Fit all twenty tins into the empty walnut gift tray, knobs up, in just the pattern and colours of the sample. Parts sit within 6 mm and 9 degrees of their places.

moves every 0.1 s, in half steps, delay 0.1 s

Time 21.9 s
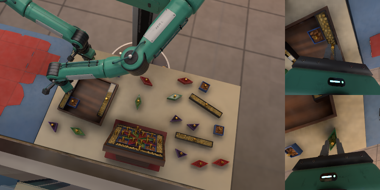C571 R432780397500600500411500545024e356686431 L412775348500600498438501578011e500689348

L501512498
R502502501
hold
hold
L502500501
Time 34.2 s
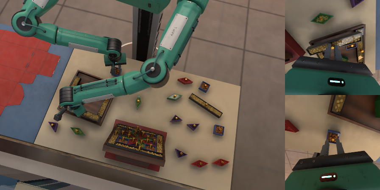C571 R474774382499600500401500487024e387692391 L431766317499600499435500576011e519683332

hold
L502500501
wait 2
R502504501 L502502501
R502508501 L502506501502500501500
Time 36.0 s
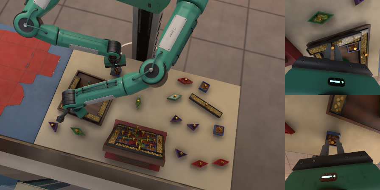C571 R473779382499600500401500487024e387694392 L431773317499600500435499576011e518687334

R501508503 L502510501
R502508501 L502512501
R502506501 L503512499500502500500
L503514499
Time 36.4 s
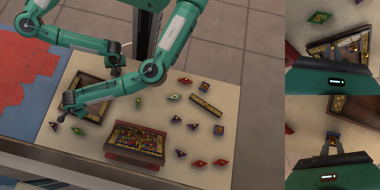C571 R473780382499600500401499487024e388695392 L431775317499600500435499576012e518689335

L506516499
R502502501 L506514499
hold
L503502499
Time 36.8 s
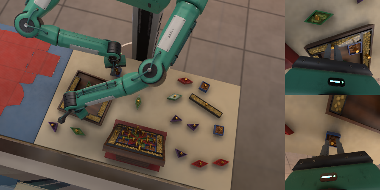C571 R473780382499600500401500487024e388695392 L431777317499600501436498577012e517690336

hold
hold
hold
hold
R503502499
hold
hold
L502500501500500500500
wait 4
R502500501498500499476 L502500501500500500513
hold
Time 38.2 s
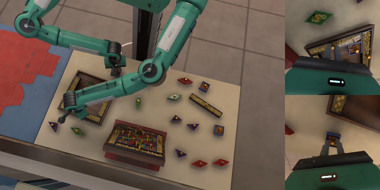C571 R473780382499600500401500487024e388695392 L431777317499600501436498577011e517690336

R502502501
hold
hold
hold
R502494501 L506478502
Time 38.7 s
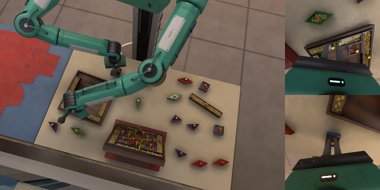C571 R473780382500600500401500487011e387695392 L431777317499600501436498577024e517690336

R502486501 L521458502498498499500
R502480501502500501500 L553460504
R502476501 L585476508500500500500
R500472500 L606488510e606480455
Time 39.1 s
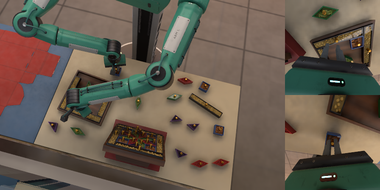C571 R473777382500600500401500487011e387694392 L439770317499600500435500576024e524686331

R498470499 L610498510e605482464
R491468499500502500500 L609502512e606488474
R483466496 L609504512e603490482
R477470492 L609502512e601490488
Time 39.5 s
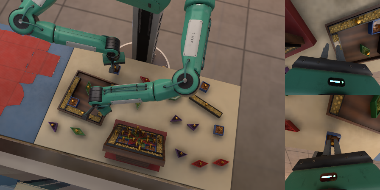C571 R472769381500600500401500487011e385690391 L462769319499600500435499576024e548683323

R473478490500502500500 L609502512e598488493
R467484488 L610504510
R466488487 L609502509
R464492486500502500500 L607502513
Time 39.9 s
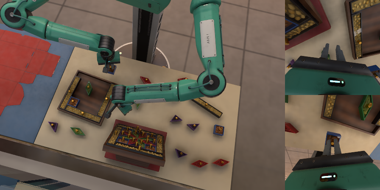C571 R465764378500600500401500488011e380684394 L486769321499600500435499576024e570680321

R462496485 L607502513e596482515
R462500485500502500500 L608502511e595478519
R461502486 L608500511
R461502486502502501500 L608502511
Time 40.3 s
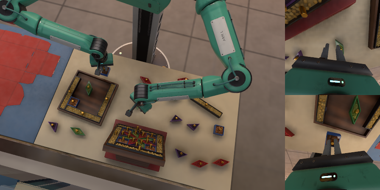C571 R457764375500600501401500490011e374681399 L510769323499600500435499576024e593677324

R461500486 L608502511499500497500
R462500485499504502500 L608502511
R461502484 L608502511e590476549
R461502486500502500500 L609502512e586472554
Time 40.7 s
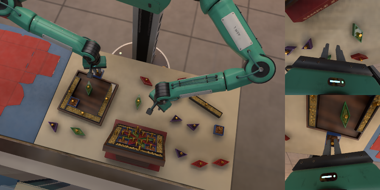C571 R449764371499600501400500492011e369678403 L533769325500600500435500576024e614674333

R461500486500502500500 L608500511e581472558
R461500486 L608500511
R461500486500502500500 L607502513
R462502485 L608502514
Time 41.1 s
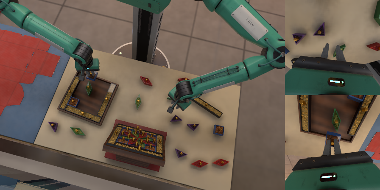C571 R440764368500600501400500493011e365676407 L557769327500600500435500576024e632668346

R464504486500502500500 L607502513
R467504488500502500500 L606502510
R467504488 L608502511
R472506491500502500500 L605502511
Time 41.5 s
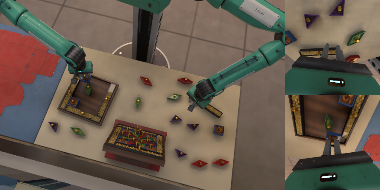C571 R432764364500600502400500495011e363674411 L581769329500600500435500576024e647663364

R477508495 L600506511
R482512495 L578518508
R488512497 L553528506
R494508498 L527520503
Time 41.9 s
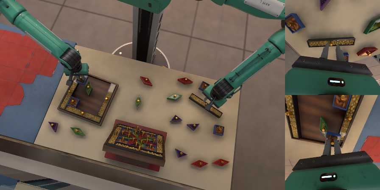C571 R428765363500600502400500495011e361674413 L598771331500600500435500576024e655659377

hold
hold
hold
hold
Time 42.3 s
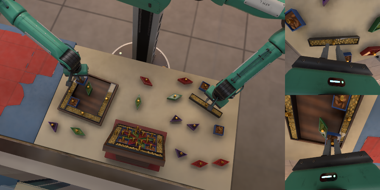C571 R427766362500600502400500495011e361674413 L602773331500600500435500576024e655659378

hold
L496502502
hold
hold
hold
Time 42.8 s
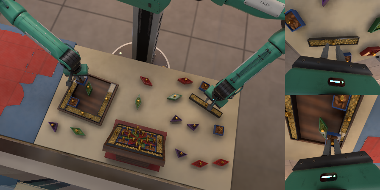C571 R427766362500600502400500495011e361674413 L601774331500600500435500576024e655659378

R501504503 L501502503
R502508501499502502500 L499508502
R500510500 L496512502
R500512500 L496512502
R500512500498500499500 L499510502
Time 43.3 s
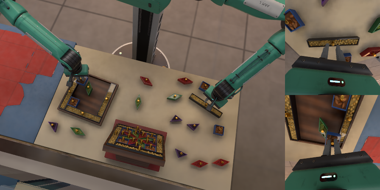C571 R428768362499600501400499496011e362675413 L601775331500600500435500576024e655659377

R501510503 L499508502
R501510503 L499506502
R501512503 L499506502
R499514502 L499506502
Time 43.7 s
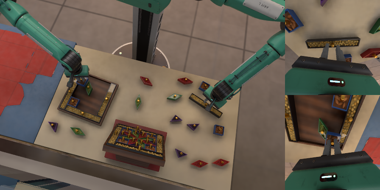C571 R428770362500600501400500496011e362676413 L601777331500600500435500576024e654660376

R499514502 L499506502
R501512503 L499506502
R501512503 L499506502
R499512502 L501506503
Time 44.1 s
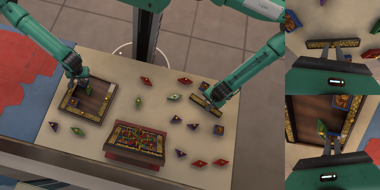C571 R428773362500600501400500496011e363678413 L601778331500600500435500576024e654660375

R499512502 L501506503
R501512503 L501508503
R501512503 L499508502
R499512502
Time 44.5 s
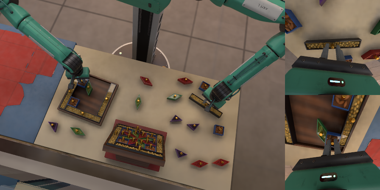C571 R428775362500600501400500496011e363679412 L601779331500600500435500576024e653661374

R499512502 L501502503
R499512502
R499510502
hold
